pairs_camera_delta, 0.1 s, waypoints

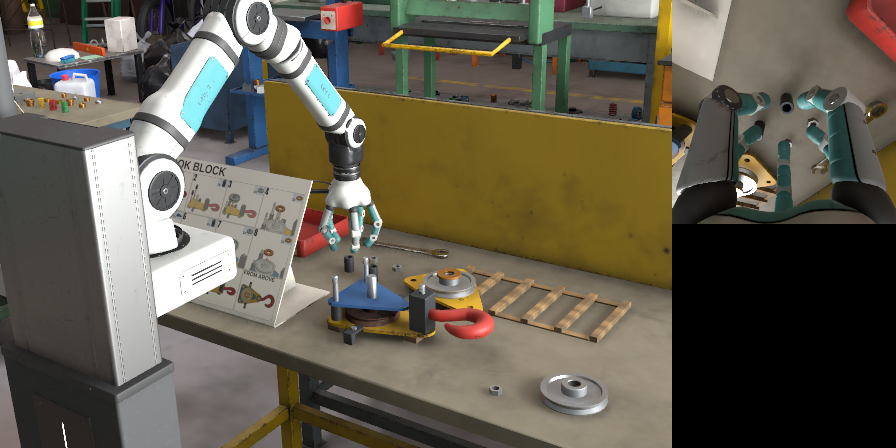R 31 37 2038, 4 93 36, 86 -22 46, 61, tips 0 -39 147, 37 -12 146, 23 31 146, -22 31 146, -36 -12 146. Base. Camera 833, -4 -93 -35

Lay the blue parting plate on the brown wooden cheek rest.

position x=+26 y=-25 z=-37 rotation rx=+0.3 ry=+7.2 rz=+2.7 grip=+21 thumb thumb_x=+0 thumb_y=-11 thumb_z=+0 index index_x=+11 index_y=-4 index_z=+0 middle middle_x=+7 middle_y=+10 middle_z=+0 ring ring_x=-7 ring_y=+10 ring_z=+0 little little_x=-12 little_y=-4 little_z=+0 | base forward=+0 left=+1 turn_left=+0.0
